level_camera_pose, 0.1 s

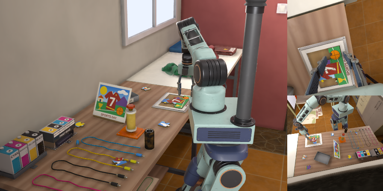R 249 746 1889, 0 100 0, 92 1 -40, 65. Base. Camera 795, 0 37 93, 100 1 0
R562686722500600500592501460065 B500500500

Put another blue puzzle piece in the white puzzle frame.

R554678714499600500593501464065
